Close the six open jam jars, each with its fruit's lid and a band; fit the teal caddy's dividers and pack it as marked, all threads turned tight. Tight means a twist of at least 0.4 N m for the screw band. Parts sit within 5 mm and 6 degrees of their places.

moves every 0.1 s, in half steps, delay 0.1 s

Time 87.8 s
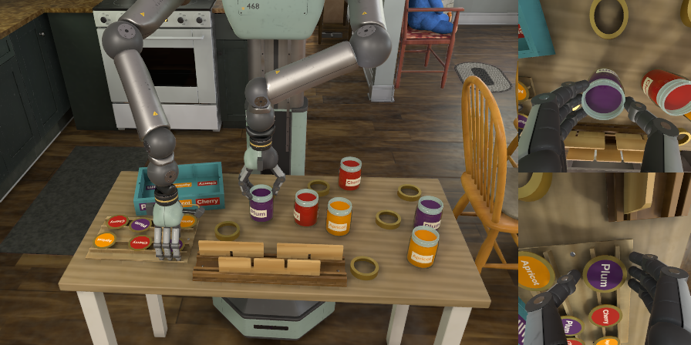C533 R439722498500600497493497400072t500454645i523544646m500544646r477544646e414597548 L500699528500600501600500494057t500536645i523470646m500462647r477469646e566595529

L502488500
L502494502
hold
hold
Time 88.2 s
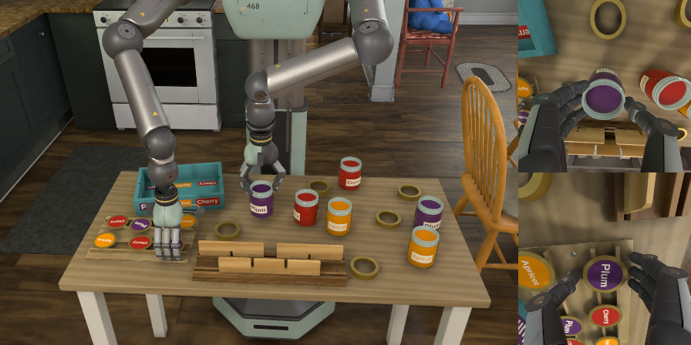C533 R439723498500600497493497400072t500454645i523544646m500544646r477544646e415597548 L500696528500600501600500494057t500536645i523470646m500462647r477469646e566594528

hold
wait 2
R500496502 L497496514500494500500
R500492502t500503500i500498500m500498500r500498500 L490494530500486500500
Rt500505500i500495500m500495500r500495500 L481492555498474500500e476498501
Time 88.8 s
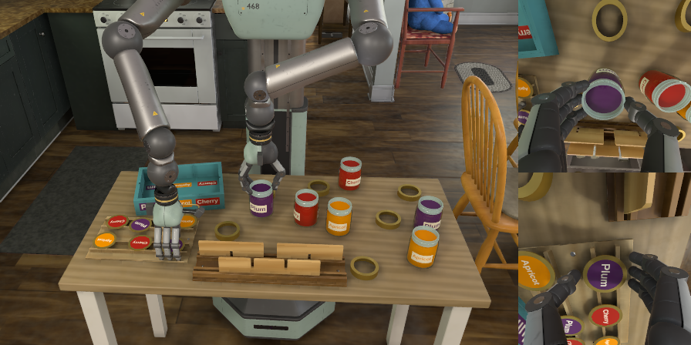C533 R438722498500600497493497400071t500455645i523544646m500544646r477544646e414596548 L499696530500600501600500497057t500536645i523470646m500462647r477469646e566594528

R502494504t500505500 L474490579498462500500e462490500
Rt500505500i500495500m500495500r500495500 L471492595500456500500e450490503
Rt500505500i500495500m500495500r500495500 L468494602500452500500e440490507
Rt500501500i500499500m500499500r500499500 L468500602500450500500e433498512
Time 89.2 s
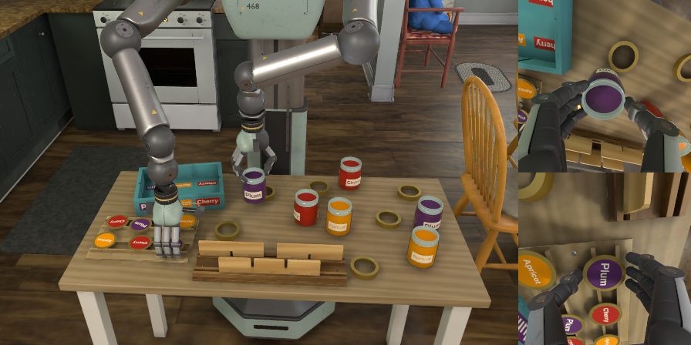C533 R438722498500600496493496400062t500459645i523539646m500539646r477539646e413596548 L493695547500600500597500526057t500536645i523470646m500462647r477469646e558593529

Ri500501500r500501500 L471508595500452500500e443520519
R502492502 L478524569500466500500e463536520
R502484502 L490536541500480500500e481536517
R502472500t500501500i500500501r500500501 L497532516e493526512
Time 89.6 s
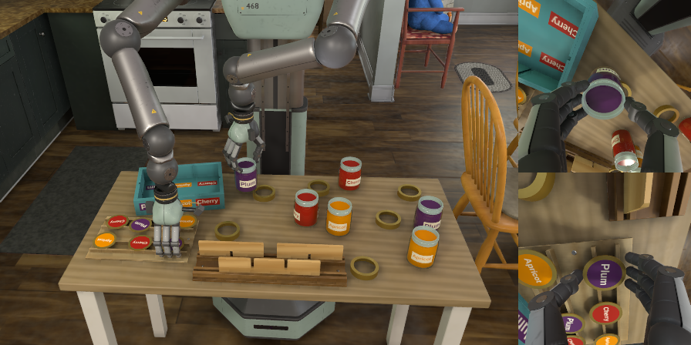C533 R438721498500600496493496400062t500459645i523538646m500539646r477538646e413596548 L487699564501600500585499553057t500536645i523470646m500462647r477469646e546597533

R504466500 L504526504500498502500t500473492i500514497m500520496r500514497e502516506
R504472502i500499500r500499500 L508524500t500491499i500506499m500508499r500505499
R502480502 Lt500502501i500501499m500501500r500501500
R502488500 L512516497m500501500r500501501
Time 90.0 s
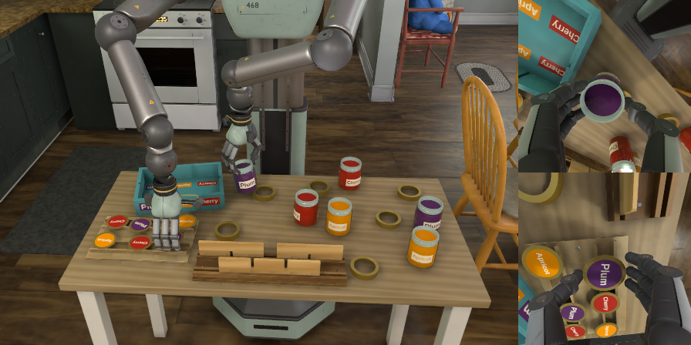C533 R438715498500600496493496400062t500459645i523538647m500539646r477538647e411592549 L485702566500600500584500555058t500535644i523467647m500459647r477467646e544600534

Rm500498500 Lt500502501i500502499m500501500r500500501
L508502498500500500500t500501500i500501499m500501500r500499500
Lt500503500i500499500m500498500r500497500
Lt500507500i500493500m500494500r500491500
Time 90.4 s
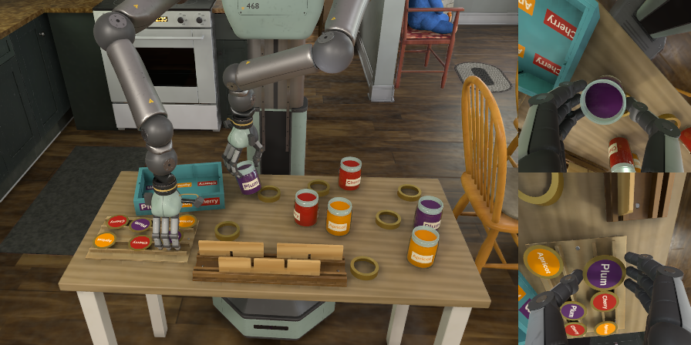C533 R439714498500600496493496400062t500459645i523537647m500539646r477537647e411591549 L487703565500600500583499555062t500539645i523466646m500459647r477467646e545601534

Lt500511500i500487500m500489500r500488500
Lt500508500m500493500
Lt500504500i500494500m500498500r500495500
Li500499500m500502499
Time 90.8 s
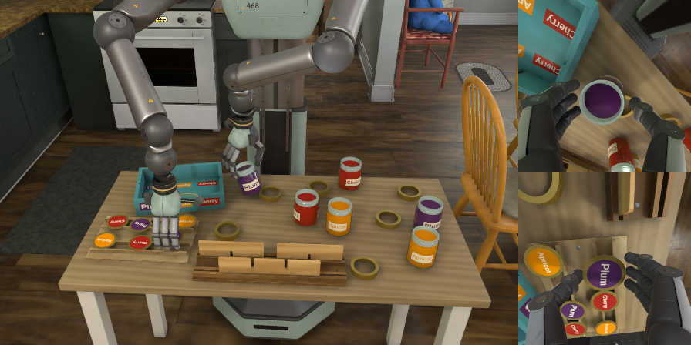C533 R438714498500600496493496400062t500459645i523537647m500539646r477537647e410591549 L487703565500600500583500555079t500547645i523454647m500451647r477456647e545601534

Lt500499500m500503499
Lm500503500
R502496502 L502496502
R504482506500496500500 L502484502
R509468513500488500500 L504470500
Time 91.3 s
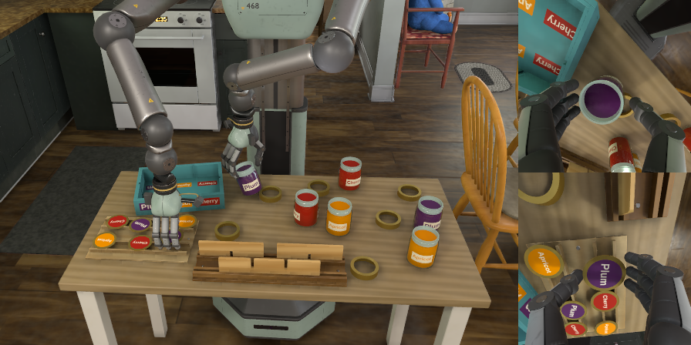C533 R439714498500600496493496400062t500459645i523537647m500539646r477537647e410591549 L487703565500600500584500555075t500547645i523454647m500454647r477455647e545601534

R526460530500470502500 L517460491
R541462550502450502500 L531456480
R549468559502440502500e490480501 L552460461
R551478561502438502500e496488500 L573466446
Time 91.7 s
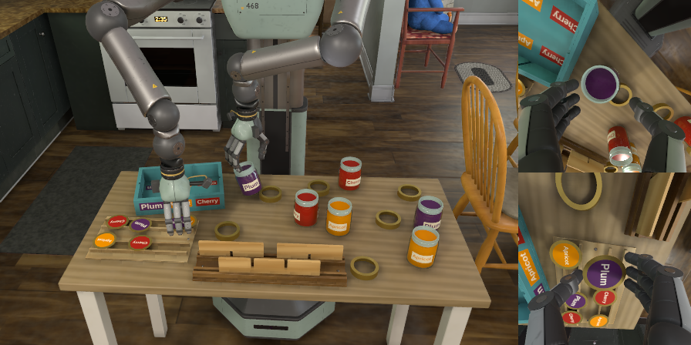C533 R445706506501600497521497402062t500459645i523537647m500539646r477537647e407585549 L491694562500600500584500555075t500547645i523454647m500454647r477455647e549596531

R551486559502436502500 L580468438
R551488559502436502500 L580470438
R551488561502436500500e506502496 L580472438e595458491
R551486561502436500500e504504498 L580472438
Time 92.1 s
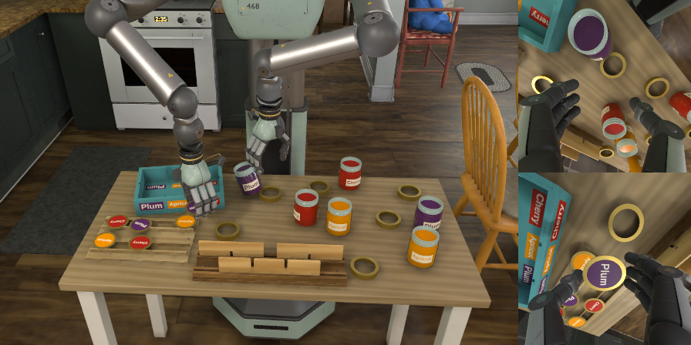C533 R456703518501600498565498424062t500459645i523537647m500539646r477537647e407582549 L508688548500600500584500555075t500547645i523454647m500454647r477455647e569588527

R551486561502438500500e515498491 L575474440
R551488561500438500500e525488483 L573476446
R551488559500438500500 L556480457
R551486559502438500500 L538486472
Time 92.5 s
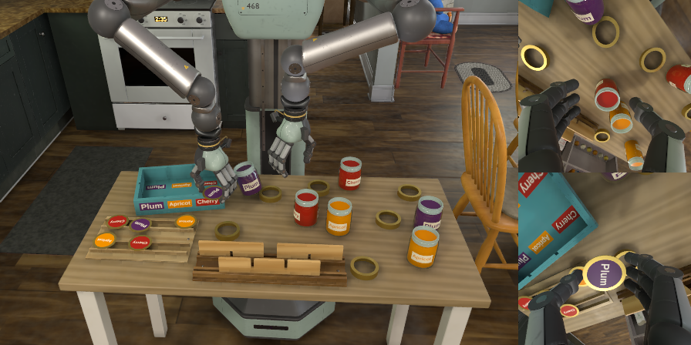C533 R467700531502600499593498462062t500459645i523537647m500539646r477537647e409581547 L524682535500600500584500555075t500547645i523454647m500454647r477455647e588580527

R549488561502438500500 L517492487
R549488561502436500500
R547488561500436498500e545492480
R549488561500438498500e549488479 L500500502
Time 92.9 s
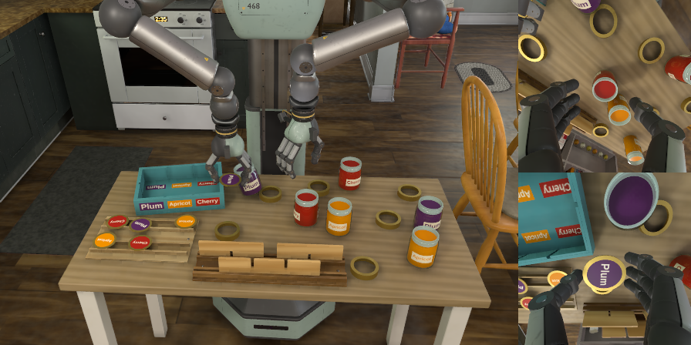C533 R478698544502600501600498510062t500459645i523537647m500539646r477537647e417579543 L527681532500600500584500555075t500547645i523454647m500454647r477455647e593578529

R551486561500438498500
R549488559500438500500
R539490550500448500500
R530492538500462498500
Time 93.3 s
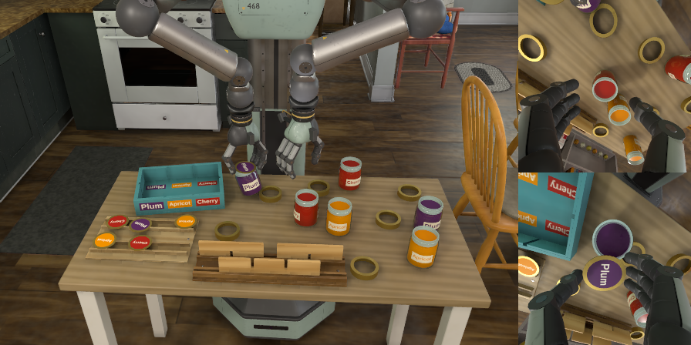C533 R489695556502600502584497553062t500459645i523537647m500539646r477537647e428578539 L528681532500600500584500555075t500547645i523454647m500454647r477455647e593578529

R515494521500480498500
R504498508
hold
R500500502500500500500
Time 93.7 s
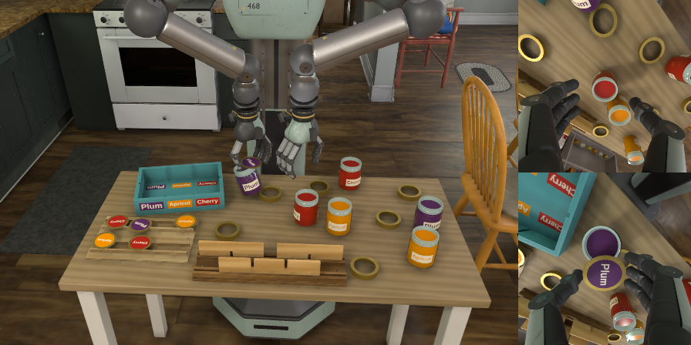C533 R492694559503600502577496564062t500459645i523537647m500539646r477537647e433578538 L528681532500600500584500555075t500547645i523454647m500454647r477455647e593578528

hold
hold
hold
R498498502 L498498504
hold
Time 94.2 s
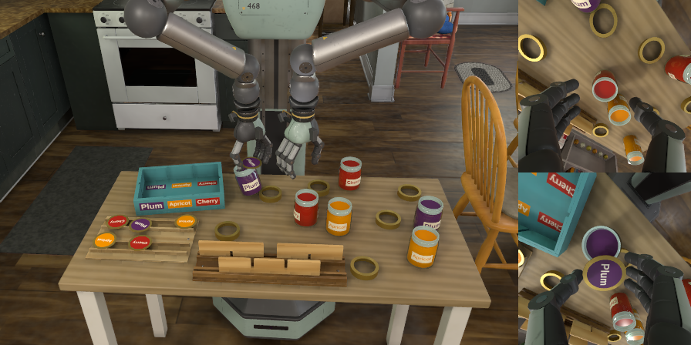C533 R492695560503600503577496564062t500459645i523537647m500539646r477537647e433578537 L528681532500600500584500555075t500547645i523454647m500454647r477455647e593578528

hold
hold
R491508514498500498500
R483516525498500496500e471528512
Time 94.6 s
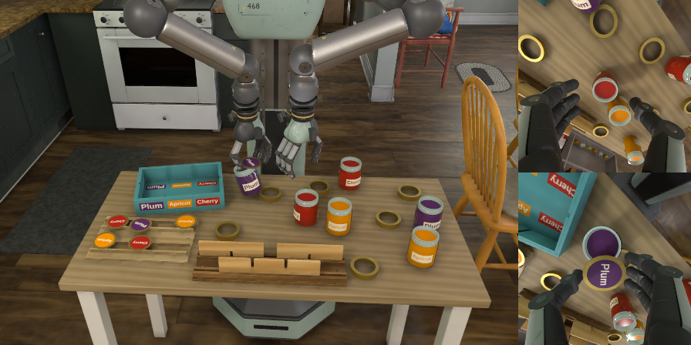C533 R491695560503600503577496564062t500459645i523537647m500539646r477537647e433578538 L527681532500600500584500555075t500547645i523454647m500454647r477455647e593578528

R476526533496500496500e453546517
R474532533496500496500e447558525
R481532523498500496500e457548524
R494522508m500499500e475536519
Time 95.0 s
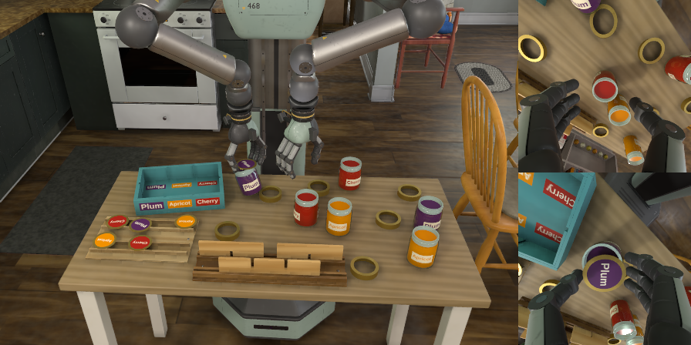C533 R487700565506600501577495564062t500459645i523537647m500539646r477537647e425587541 L527681532500600500584500555075t500547645i523454647m500454647r477455647e593578528

R500510502
Rt500499500m500501500
Ri500501500m500501500r500501500
Rt500499500i500502500m500501500r500502500
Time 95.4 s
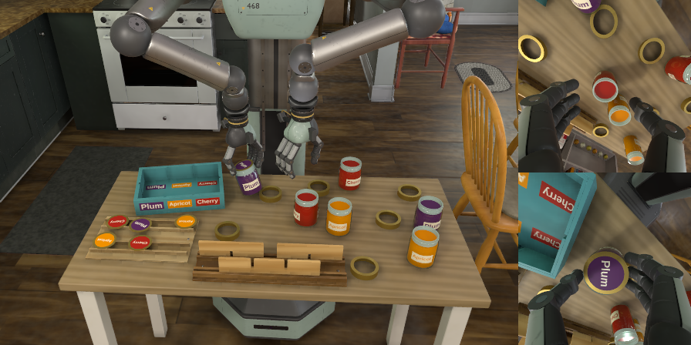C533 R486703566507600500576495564063t500459645i523537647m500539646r477537647e421592544 L527681532500600500584500555075t500547645i523454647m500454647r477455647e593578528

Rt500498500m500502500
Rt500496500i500504500m500504500r500504500
Rt500496500i500504500r500504500
hold
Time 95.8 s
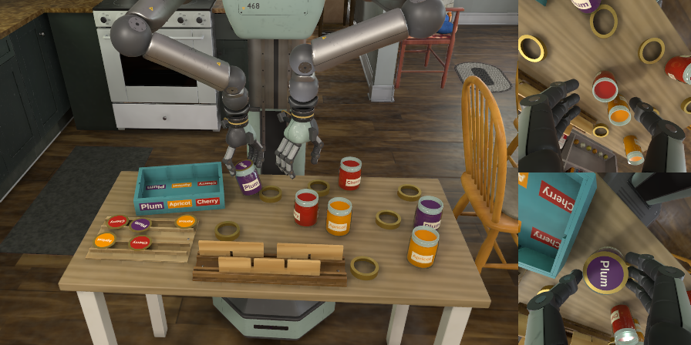C533 R486703566507600500577495564067t500457645i523539647m500541646r477539647e421592544 L527681532500600500584500555075t500547645i523454647m500454647r477455647e593578528

R502498502t500499500i500503500r500503500
R502490502 L502498494
R500478502 L505498484
R508476498500488502500t500496500i500504500m500504500r500504500 L510500466
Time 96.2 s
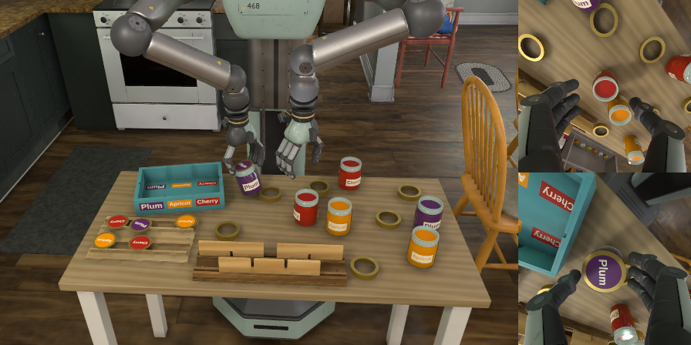C533 R486702566507600500577495564071t500455645i523543647m500544646r477543647e422591543 L528681531500600500584500555075t500547645i523454647m500454647r477455647e593578528

R524484495500470504500t500494500i500507500m500506500r500507500 L515500453
R540500492500452504500t500494500i500506500r500506500 L515498455
R553518487500438506500e577500478 L512498467
R555538487502436506500m500502500e585510483 L507498482
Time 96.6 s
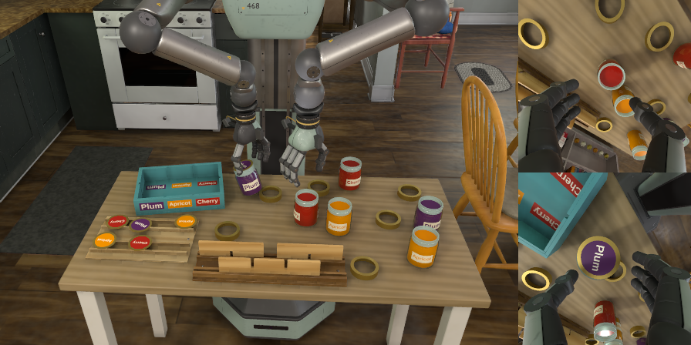C533 R492700564504600502557496582081t500450645i523549647m500549646r477549647e428589540 L530681521500600500584500555075t500547645i523454647m500454647r477455647e595577529

R551550489502442504500e577520492 L502498496500500500500
R532548496500460502500
R514536499500482500500
R502520500500494500500
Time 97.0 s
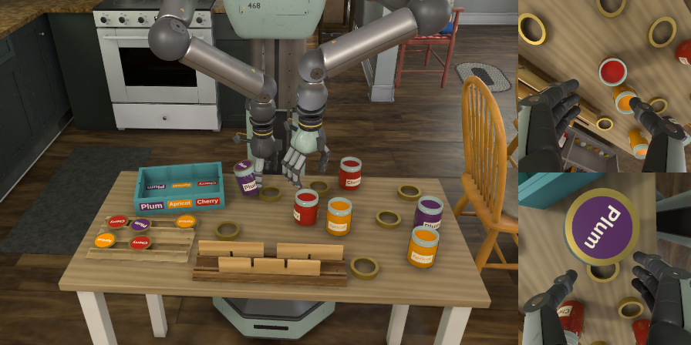C533 R502710562500600504523496597083t500449645i523550647m500550647r477550647e445592538 L531681520500600500584500555075t500547645i523454647m500454647r477455647e595577529

R498506502
hold
hold
R510498499
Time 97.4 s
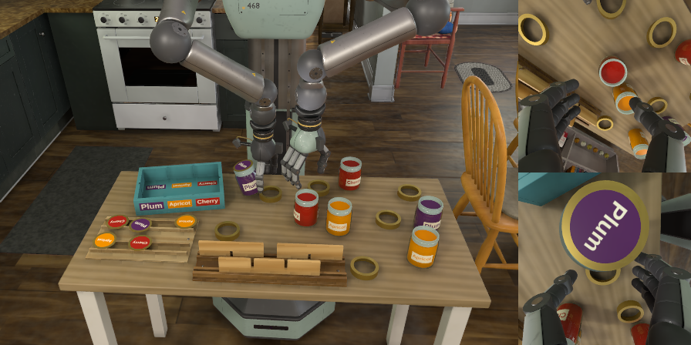C533 R502712562500600504522496597084t500449645i523550647m500550647r477550647e446594539 L531681520500600500584500555075t500547645i523454647m500454647r477455647e595577529

R518498495
R522498495
R520498495
R512498497
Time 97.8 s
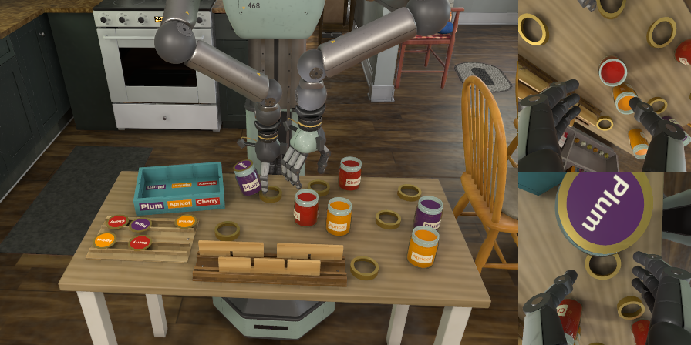C533 R506712561500600504522496597084t500449645i523550647m500550647r477550647e449595539 L531681520500600500584500555075t500547645i523454647m500454647r477455647e595577529

hold
hold
hold
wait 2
R498500500
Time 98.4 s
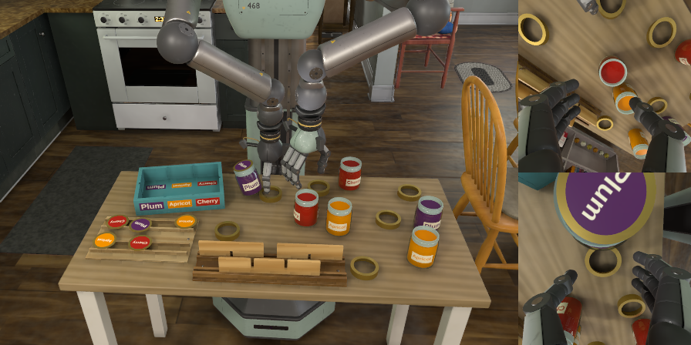C533 R507712560500600504522496597084t500449645i523550647m500550647r477550647e450595539 L531681520500600500584500555075t500547645i523454647m500454647r477455647e595577529

hold
hold
hold
R500510502
R500524502
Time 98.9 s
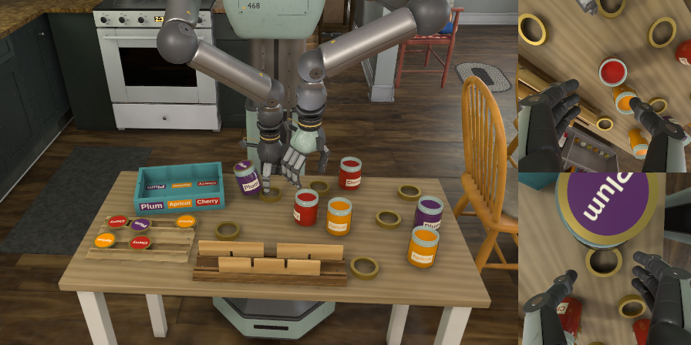C533 R507712560500600504522496597084t500449645i523550647m500550647r477550647e450595539 L531681520500600500584500555075t500547645i523454647m500454647r477455647e595577529

R500540502500500498500
R500550502t500503500i500498500m500498500r500498500e491548518
R498540502t500506500i500495500m500495500r500495500e495538514
R498526502t500510500i500492500m500491500r500492500e504516506
